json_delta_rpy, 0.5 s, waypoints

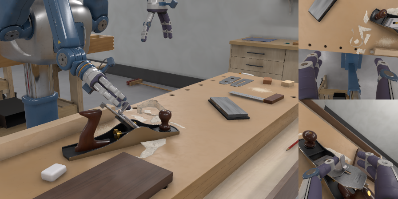R 688 -206 1061, 89 5 -45, 32 -77 55, 44, tips 0 -31 146, 12 30 146, -12 30 146. L 558 118 1216, 0 0 -100, 1 -100 0, 126, tips 0 75 145, 12 -74 147, -12 -74 147. Camera 1274 -805 1337, -60 74 -30, 77 63 1

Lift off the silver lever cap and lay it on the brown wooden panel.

{"right": {"position": {"x": 0.0, "y": 0.1, "z": -0.2}, "grip": 0.10, "thumb": {"thumb_x": 0.0, "thumb_y": 0.4, "thumb_z": 0.3}, "index": {"index_x": 0.0, "index_y": -32.8, "index_z": -10.2}, "middle": {"middle_x": 0.0, "middle_y": -34.1, "middle_z": -10.3}}, "left": {"position": {"x": 0.3, "y": -0.1, "z": -0.4}}}
